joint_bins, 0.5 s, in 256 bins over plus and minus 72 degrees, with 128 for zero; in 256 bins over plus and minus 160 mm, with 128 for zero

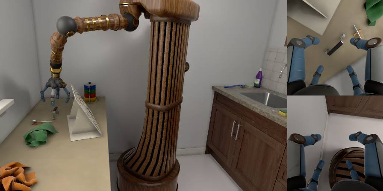R joints -54 -41 5 96 4 -89 -49, 39 -340 651, -37 -43 -83, -20 90 -38, 126, tips 0 -73 179, 73 0 179, 0 73 179, -73 0 179. L joints 81 86 -128 103 69 -53 -14, 511 577 933, 6 6 -100, -71 71 0, 135, tips 0 77 179, 78 0 179, 0 -78 179, -78 0 179. Torso joints 542. Base. Camera -817 1411 1447, 52 -80 -30, -83 -55 5

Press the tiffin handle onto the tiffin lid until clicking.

128 128 128 129 128 128 128 165 128 128 128 128 128 128 128 128 128 128 128 128 126 116 127 116 122 129 124 163 128 126 128 125 128 128 128 132 128 132 128 128 127 128 128 128
